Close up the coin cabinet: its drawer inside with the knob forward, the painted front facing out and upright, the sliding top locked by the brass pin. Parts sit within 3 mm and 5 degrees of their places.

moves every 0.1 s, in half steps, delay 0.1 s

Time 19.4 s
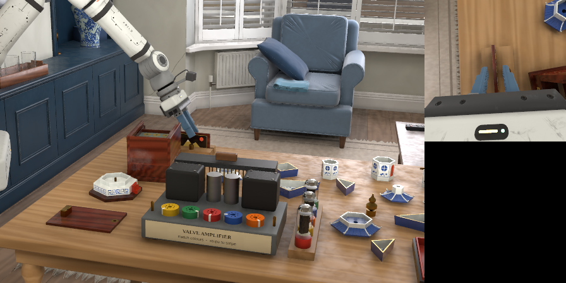C518 R489630672551585487475500403027e392518660

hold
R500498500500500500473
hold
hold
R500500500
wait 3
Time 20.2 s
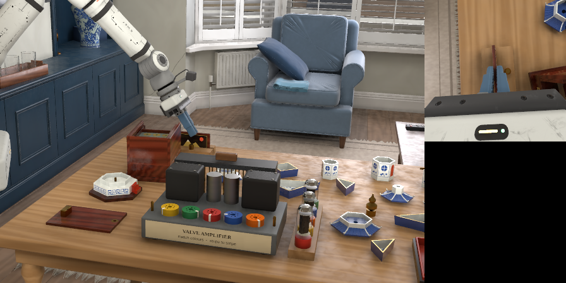C518 R489630672551585487475500403005e392518660

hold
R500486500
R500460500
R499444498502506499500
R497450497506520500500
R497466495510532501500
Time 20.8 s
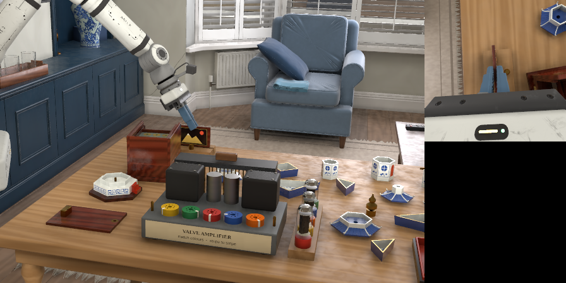C518 R489624672551585487474501403006e389515659

R499478496510536503500
R497482495512538501500
R497484497512538501500
R497484495512540501500
R497484495510540503500
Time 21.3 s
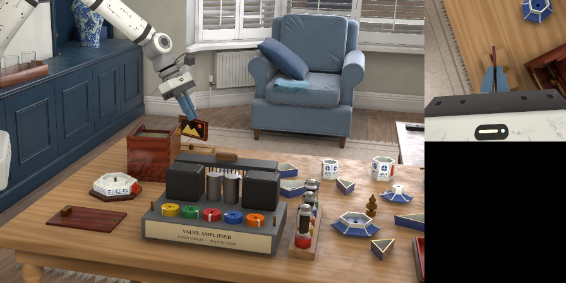C518 R488618671545587481446509416004e387514660

R497486495510538501500
R497486497510538501500
R495486497512538501500
R497486497512540501500
R495488495510540501500
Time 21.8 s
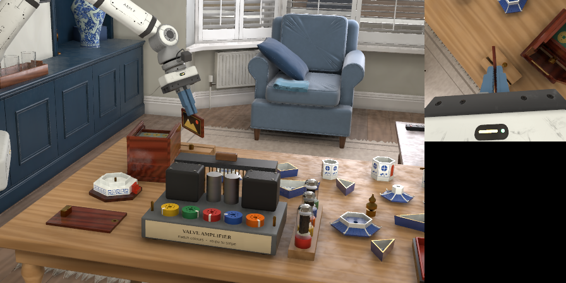C518 R487614670536590475421515440004e388515660

R495488495510540503500
R495488497510538503500
R497488497510538503500
R497488497508540500500
R495488495508540502500
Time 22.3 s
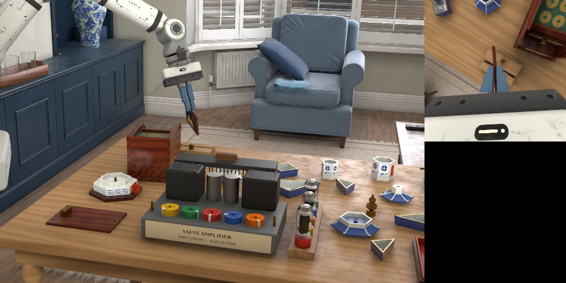C518 R486611669525593472405517472004e390517661

R493488494510540503500
R495488495510538503500
R495488497508540502500
R495488497507540504500
R495488497507540504500
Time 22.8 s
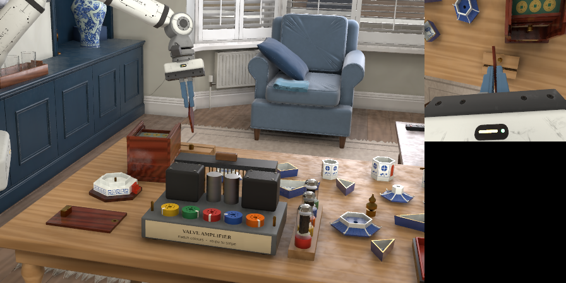C518 R485608668513595473402516508004e393519660

R495490497507538504500
R495490497505540503500
R493488494505540503500
R493488494507540506500
R493488494507540506500
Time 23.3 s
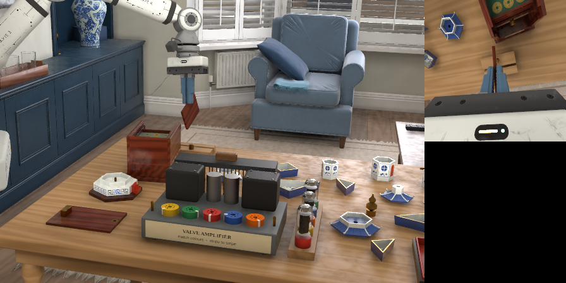C518 R484605667501597475410511542004e396522659

R493490494504540507500
R493490494502540507500
R493490494504538507500
R493490494504538507500
R491488494502540509500
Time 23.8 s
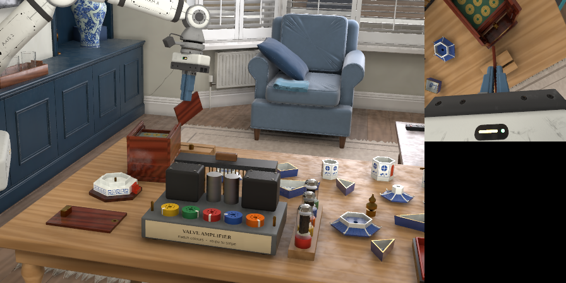C518 R482603665487597481430504571004e401525657

R491490494501540511500
R494490492501538511500
R492488490501538511500
R492488492501538513500
R490490491501538513500
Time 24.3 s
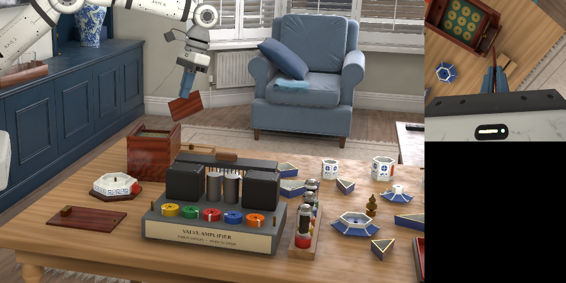C518 R480600664473596489458498591004e405529655

R490490489500538515500
R490490491498538516500
R490490489498538516500
R487492488497536518500
R483494487497534520500
